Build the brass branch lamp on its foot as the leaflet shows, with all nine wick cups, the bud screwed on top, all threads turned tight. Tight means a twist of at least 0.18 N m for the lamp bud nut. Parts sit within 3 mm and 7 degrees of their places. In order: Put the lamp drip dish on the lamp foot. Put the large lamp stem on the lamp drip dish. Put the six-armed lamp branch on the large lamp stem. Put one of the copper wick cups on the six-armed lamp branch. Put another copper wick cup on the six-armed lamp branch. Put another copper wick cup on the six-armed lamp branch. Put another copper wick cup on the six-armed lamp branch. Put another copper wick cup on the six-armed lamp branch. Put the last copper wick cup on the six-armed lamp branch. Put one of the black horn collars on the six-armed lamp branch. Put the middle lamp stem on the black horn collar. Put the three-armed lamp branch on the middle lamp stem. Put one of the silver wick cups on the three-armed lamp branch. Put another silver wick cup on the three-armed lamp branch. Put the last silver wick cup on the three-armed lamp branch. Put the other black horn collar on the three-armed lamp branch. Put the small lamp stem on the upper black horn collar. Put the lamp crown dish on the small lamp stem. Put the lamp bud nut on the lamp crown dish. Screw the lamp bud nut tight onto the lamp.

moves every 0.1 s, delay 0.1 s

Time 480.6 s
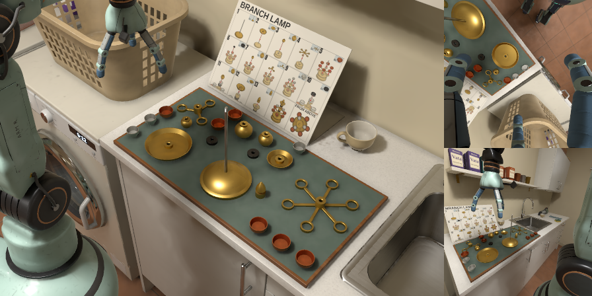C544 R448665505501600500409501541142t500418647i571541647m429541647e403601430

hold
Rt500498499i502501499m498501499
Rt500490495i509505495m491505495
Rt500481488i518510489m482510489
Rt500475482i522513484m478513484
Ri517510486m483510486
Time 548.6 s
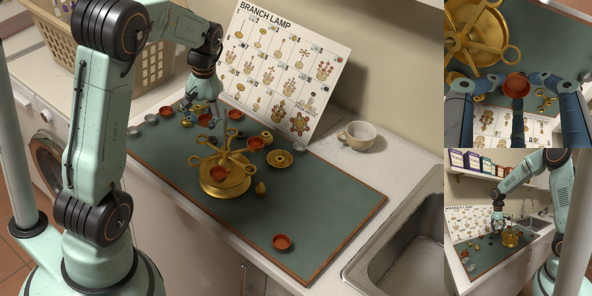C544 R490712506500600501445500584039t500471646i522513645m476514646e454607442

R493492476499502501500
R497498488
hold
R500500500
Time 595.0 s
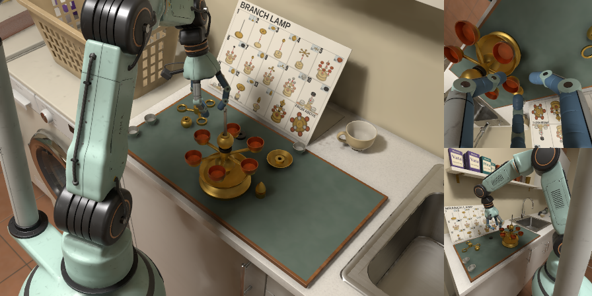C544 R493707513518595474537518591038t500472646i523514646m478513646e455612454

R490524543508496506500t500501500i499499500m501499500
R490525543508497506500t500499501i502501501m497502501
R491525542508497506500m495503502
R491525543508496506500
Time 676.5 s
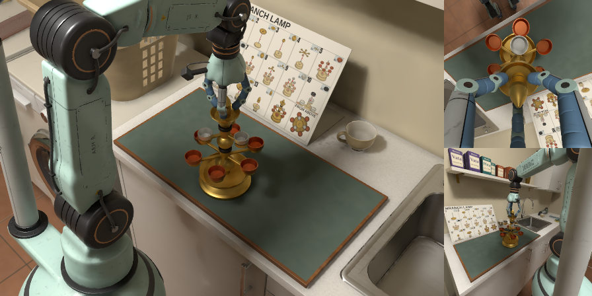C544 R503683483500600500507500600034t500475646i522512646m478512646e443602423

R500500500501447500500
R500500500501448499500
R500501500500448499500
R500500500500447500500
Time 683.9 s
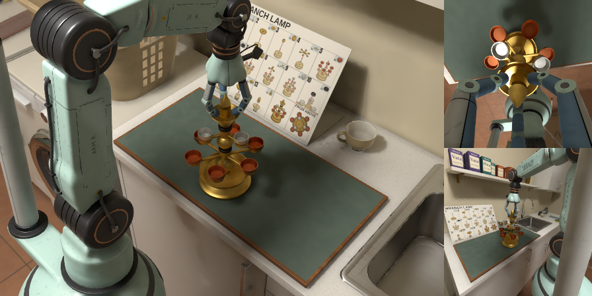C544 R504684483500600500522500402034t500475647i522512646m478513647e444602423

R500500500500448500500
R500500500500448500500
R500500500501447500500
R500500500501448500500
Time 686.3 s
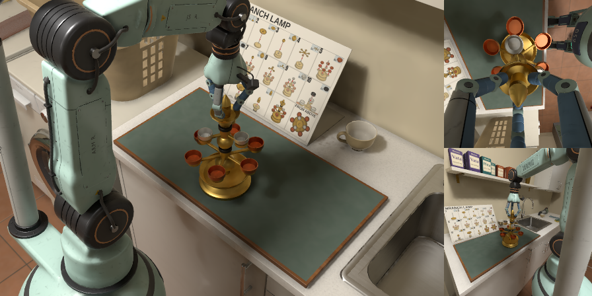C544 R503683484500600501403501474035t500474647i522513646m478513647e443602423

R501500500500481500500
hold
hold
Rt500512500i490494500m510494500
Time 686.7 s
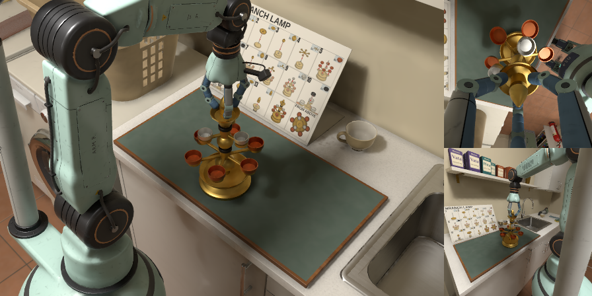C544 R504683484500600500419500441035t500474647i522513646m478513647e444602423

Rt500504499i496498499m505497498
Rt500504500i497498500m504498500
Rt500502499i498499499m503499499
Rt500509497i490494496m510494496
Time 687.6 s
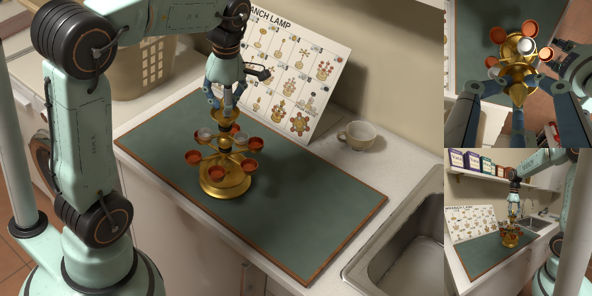C544 R504683484500600500418500443020t500483646i517510646m484509646e444602423

R500500500500547500500i481489489
R500500500500552500500
R500500500499553500500
R500500501499552500500
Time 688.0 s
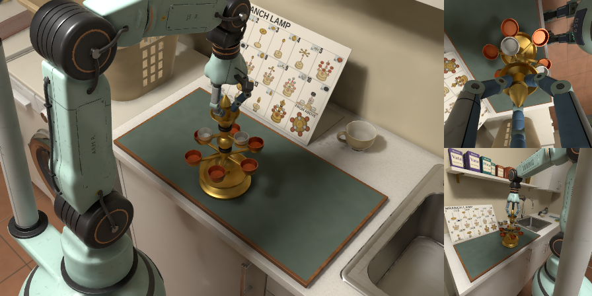C544 R504683484501600500400500509020t500483646i517510646m484509646e443602423

R500500501500552500500
R500500500500551500500
R500500500500552501500
R500500501500552501500
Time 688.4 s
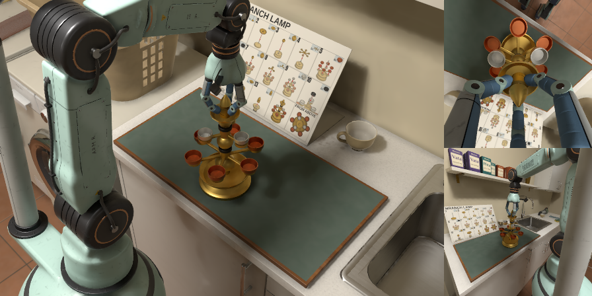C544 R504683484501600500436501577020t500482646i517509646m485509646e444602423

R500500501500553500500
R499500501500553500500
R500500501500552500500
R500500501500551500500
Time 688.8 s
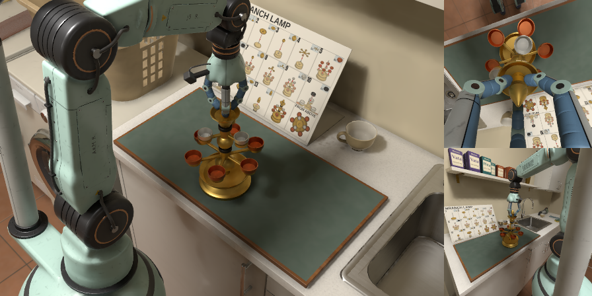C544 R504683483500600500511500599020t500482647i517509646m485509646e444602423

R500500501500551500500
R500500501500553501500
R500500501500552501500
R500500501500552500500
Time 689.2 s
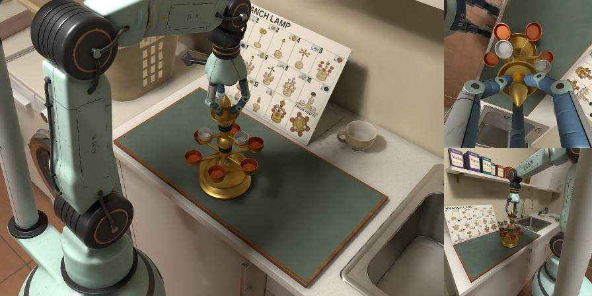C544 R504684483500600500578500563020t500482647i517509646m485509646e444602423

R500500501500553500500
R500500501500552500500
R500500501499552500500
R500500501499552500500
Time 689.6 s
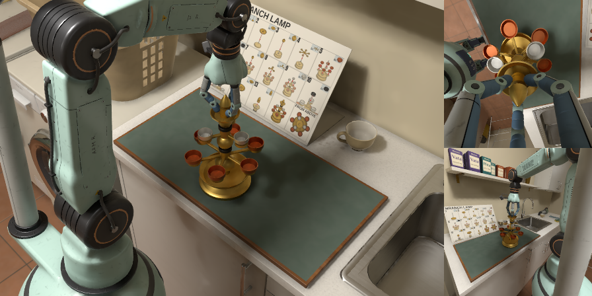C544 R503684483500600500599500488020t500482646i517509646m485509646e444602423

R501500501500552500500
R501500501500552500500
R501500501500552500500
R501500501500553500500
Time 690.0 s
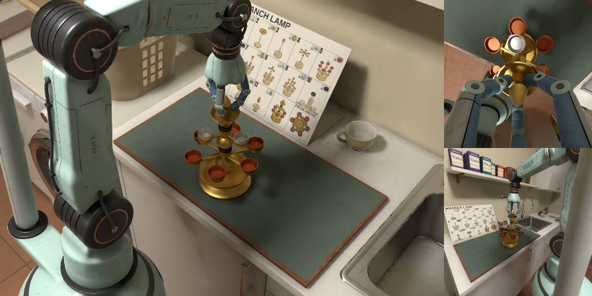C544 R503684484499600500562500422020t500482646i517509646m485509646e444602423

R501500501500553500500
R501500501499552500500
R501500500499552500500
R500500500499552500500
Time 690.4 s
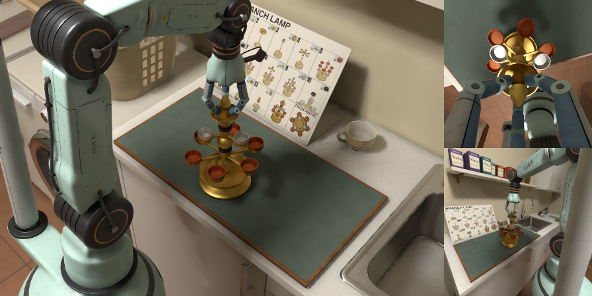C544 R503684484499600500488500401020t500483646i517510646m485509646e444602423

R500500500500541500500
R500500500500519500500
hold
hold
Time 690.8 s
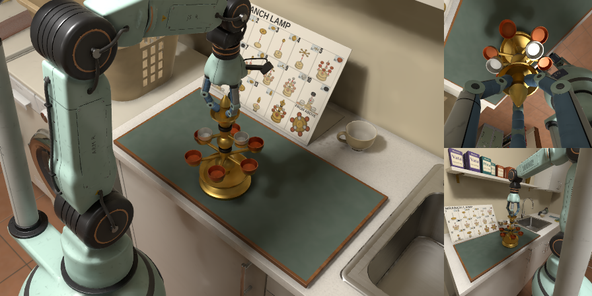C544 R503684484500600500444500417020t500482646i517509646m485509646e444602423

R500500500500500500500t500512495i485492493m513492493
Rt500504498i495497498m505497498
Rt500499500i501500500m499500500
Rt500497500i503501500m497501500
Rt500495500i504502500m496502500
Rt500493500i505503500m494503500
Rt500495500m496503500
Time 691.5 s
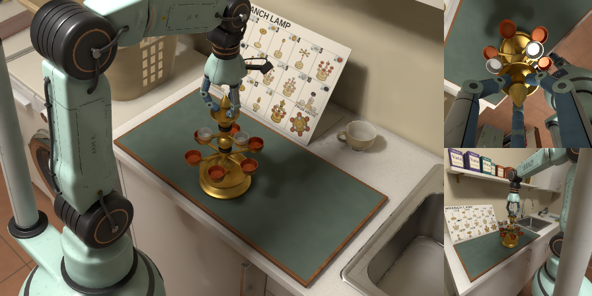C544 R503684484500600500444500417028t500478647i520511647m481511647e444602423

Ri501501500
R500500500500496500500
R500500500500478500500
R500500500500460500500
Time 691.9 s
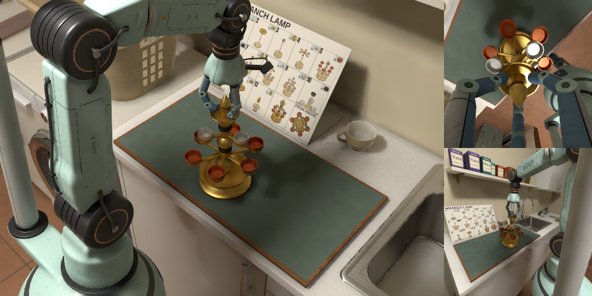C544 R503684484500600500446500416035t500474647i523513647m478513647e444602423

R501500500500451500500
R501500500501449500500
R500500500501448500500
R499500500501448500500
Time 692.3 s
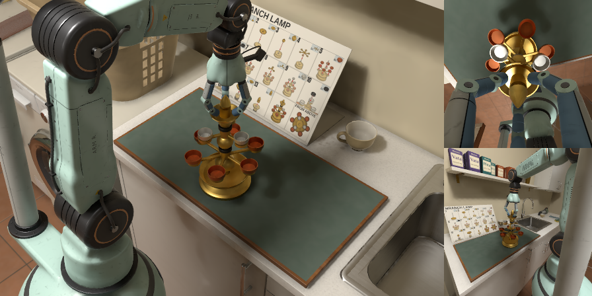C544 R504684484499600500521500402035t500474647i522512647m478513647e444602423

R500500500500449500500
R500500500500449499500
R500500500501449500500
R500500500501449500500
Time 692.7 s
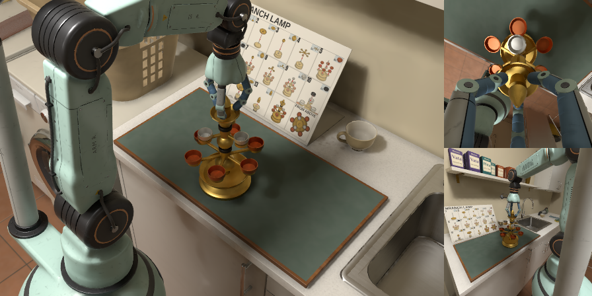C544 R504684484500600500578500438035t500474647i522512647m478513647e444602423

R500500500500449500500
R500500500500449500500
R500500500500449500500
R500500500500449500500
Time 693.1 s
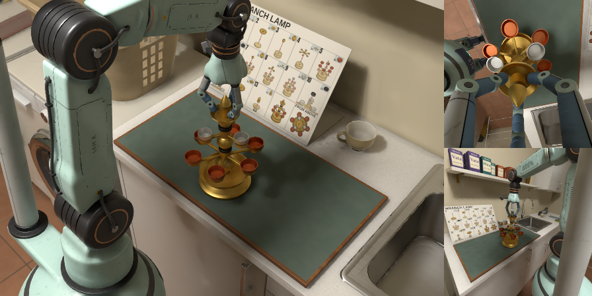C544 R504684484500600500599500510035t500474647i522512647m478513647e444602423

R500500500501449500500
R500500500501449500500
R500500500500449500500
R500500500500449500500
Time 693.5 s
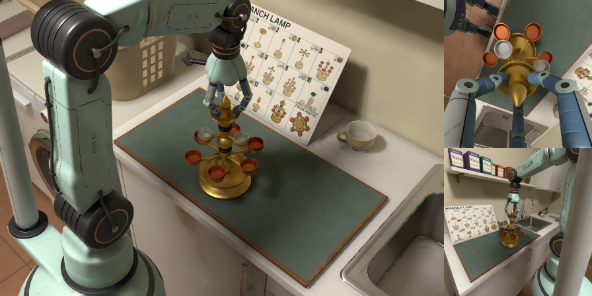C544 R504684484500600500564500577035t500474647i522512647m478513647e444602423

R500500500500449500500
R500500500500449500500
R500500500501448500500
R500500500501448500500
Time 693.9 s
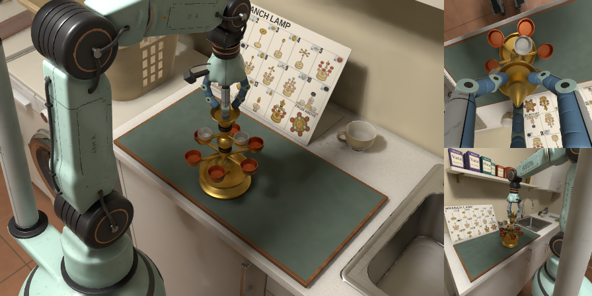C544 R504684484500600500482500598035t500474647i522512647m478513647e444602423

R500500500500449499500
R500500500500449499500
R500500500500448500500
R500500500500452500500
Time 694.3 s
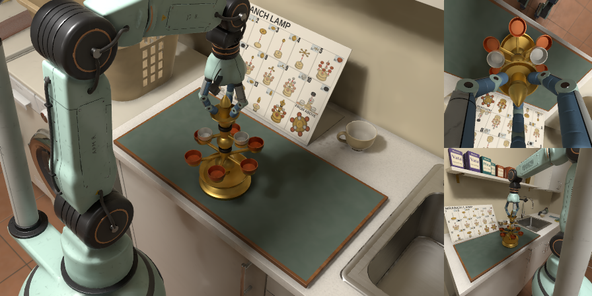C544 R504684484501600500424501565035t500474647i522512647m478513647e444602423

R500500500500471500500
R500500500500490500500
hold
Rt500506500i495497500m505497500
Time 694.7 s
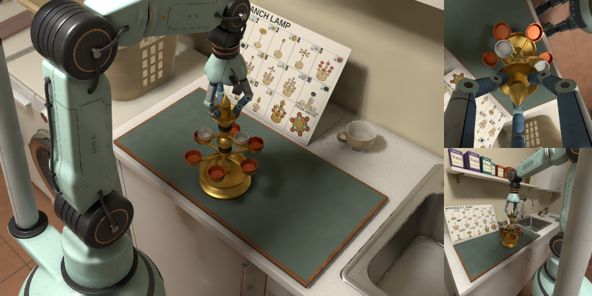C544 R504684484500600500403500524035t500474647i522512647m478513647e444602423

Rt500504499i498499499m502498499
Rt500508497i490495496m510494496
Rt500505500i496498500m504497500
Rt500503501i502501501
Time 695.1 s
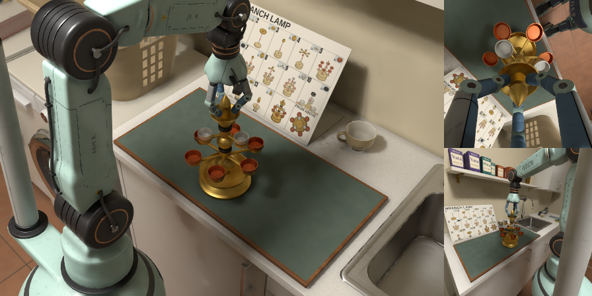C544 R504684484500600500403500524024t500480645i518510645m483510645e444602423

Rt500502499i496498498m503498499
Rt500509495i486492492m513493492
Rt500513492i480488488m518490488
R500500500500503500500t500510495i485491492m513493492
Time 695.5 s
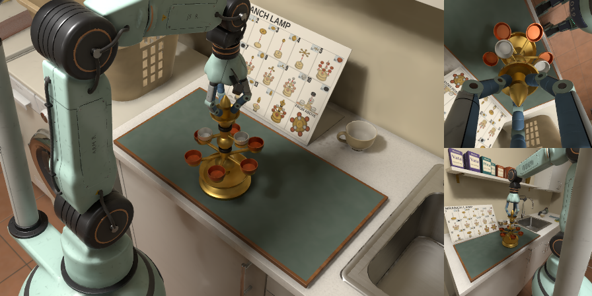C544 R504684484500600500403500524021t500482645i517510645m485509645e444602423

R500499500500521500500
R500499500500541500500
R500499500500550500500
R500499500500551500500t500511495i484492492m513492493
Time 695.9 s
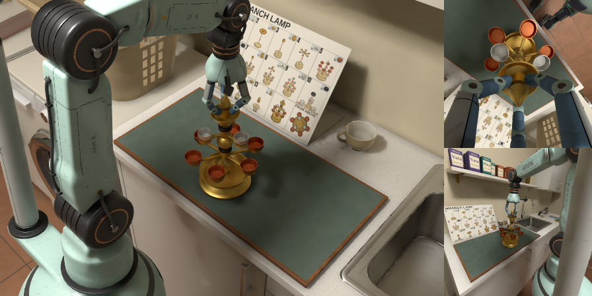C544 R504684484500600500421500562021t500482645i517509645m486509645e444602423

R500499500500551500500t500513494i482491490m515491491
R500499500500551500500m515490491
R499499500500552500500t500514493i480490489m516490490
R499499500500552501500
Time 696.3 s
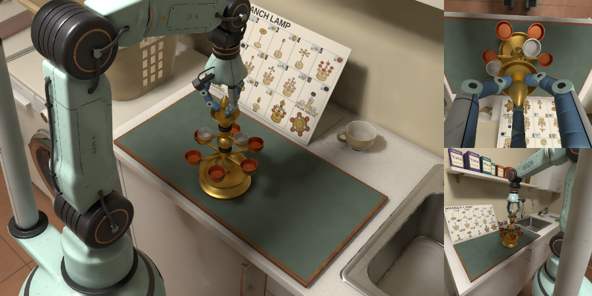C544 R504684484501600500477500597020t500482645i517509645m486509645e444602423

R499499500500551501500i479490488m517489489
R499499501500551500500t500515492
R499499501499552500500
R499499501500552500500
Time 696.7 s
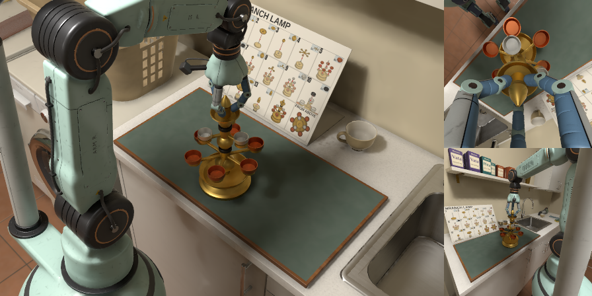C544 R504684484500600500552500585020t500481645i517509645m486509645e444602423

R500499501500552500500
R500499501500551500500
R500499502500552500500
R500499502500552500500i478491488m516487489
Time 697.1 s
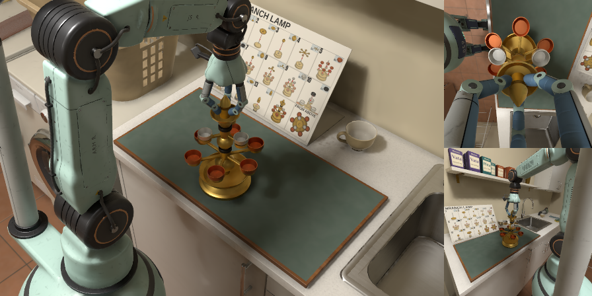C544 R504684483500600500599500515020t500481645i518508645m486510645e444602423

R500499502500552500500
R500499500500552500500i479496489m515482488
R500499500500552500500i478500490m513478488
R500498500500550500500
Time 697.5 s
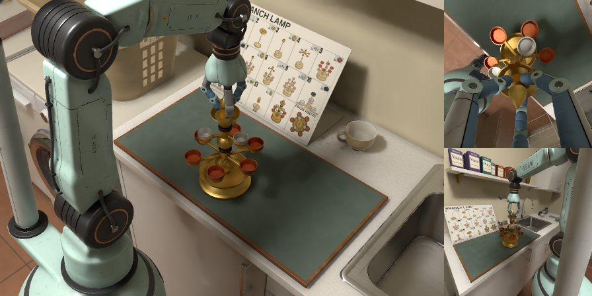C544 R504684484500600500581500441020t500482645i517503644m489515644e444602423

R500498500500537500500i477502490m511475488
R500499500500525500500
R500500500500500500500i476503489m511474487
Rt501515492i476504489m510473487
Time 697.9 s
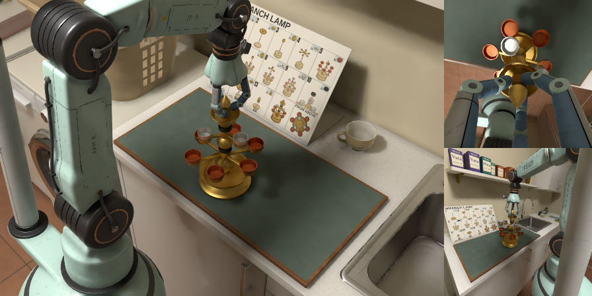C544 R504684484500600500546501411020t500482645i517503644m488515644e444602423

hold
hold
Rt501515492m512473486
hold
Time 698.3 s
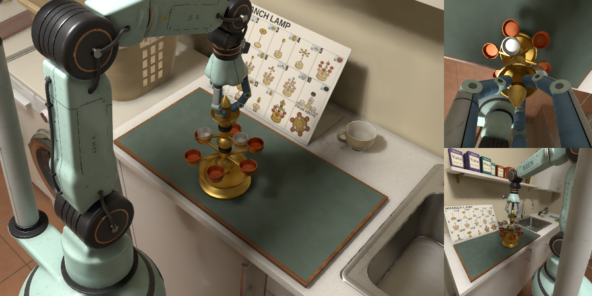C544 R504684484500600500553500415019t500482645i515507644m485512645e444602423

Rt501515492i479501490
hold
R499500500500500500500
hold
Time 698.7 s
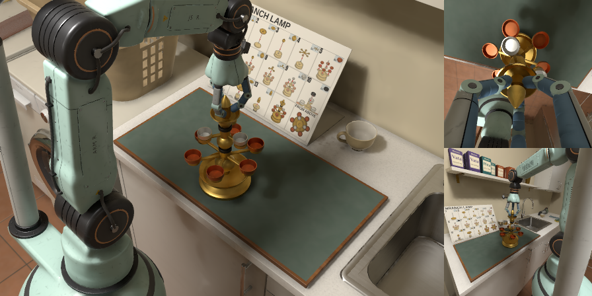C544 R504684484500600500553500415020t500481645i513509644m484511645e444602423

Rt501516492i482498491
hold
Rt500511495i493495496m511487492
Rt500502499i503498501m502498499
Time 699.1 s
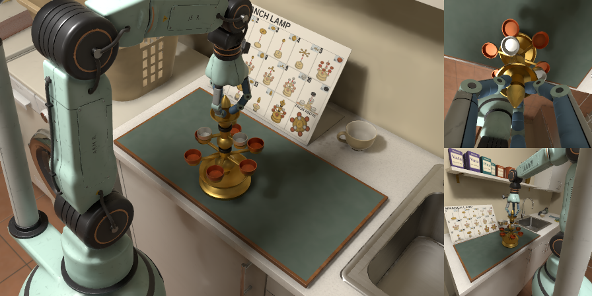C544 R504684483500600500553500415020t500480645i506515642m484510645e444602423

Rt500499500i506500502m498501500
Rt500497500i507500501m496502500
Rt500492500i512503501m492503500
Rt500490501i514503502m491504501
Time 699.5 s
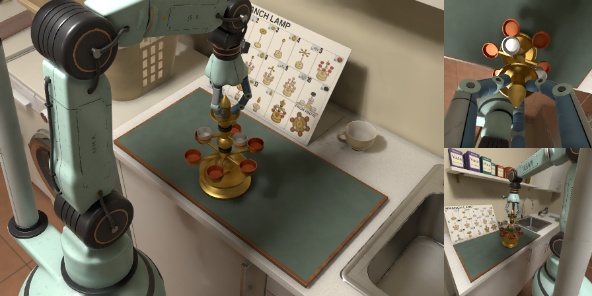C544 R504684484500600500553500415026t500478645i512515644m482512645e444602423

Rt500493501i514500502m493503501
Ri508499502
R500496500
R499485500
